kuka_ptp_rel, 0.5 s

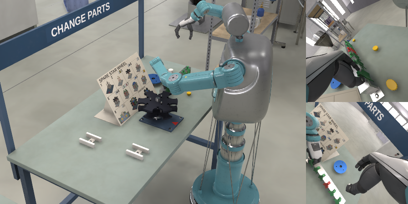R joints 100 75 -65 132 81 -91 55, 399 -299 347, 0 0 -100, 100 0 0, 60, tips 15 9 125, 21 85 125, 4 84 125. L joints 73 1 -78 62 94 -65 -53, 457 -102 92, 0 0 -100, 26 97 0, 13, tips 15 -27 124, 15 -67 125, 6 -44 74. Torso joints 371. Base. Camera -26 2002 1348, 22 -81 -54, -96 -27 1

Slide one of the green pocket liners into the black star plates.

R: GRIP(60.6)
L: GRIP(1.3)
L: SET_thumb({thumb_x 0.4, thumb_y -7.9, thumb_z -0.1})
L: SET_index({index_x 0.5, index_y 8.8, index_z 0.1})
